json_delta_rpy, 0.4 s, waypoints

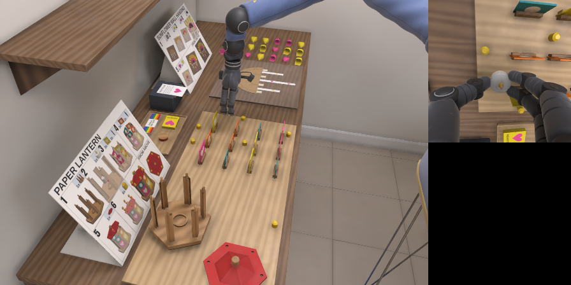R 790 -466 881, 0 9 -100, 1 100 9, 28, tips 0 -26 176, 15 24 178, -15 24 177. Base. Camera 551 764 1742, 18 -75 -64, -97 -25 1

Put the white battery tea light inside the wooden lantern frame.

{"arm": {"position": {"x": 8.2, "y": 134.8, "z": 39.3}, "rotation": {"roll": -0.4, "pitch": 0.3, "yaw": 7.1}, "grip": 0.09, "thumb": {"thumb_x": 0.0, "thumb_y": 10.7, "thumb_z": -3.4}, "index": {"index_x": 0.0, "index_y": -8.0, "index_z": -2.3}, "middle": {"middle_x": 0.0, "middle_y": -7.9, "middle_z": -2.3}}}
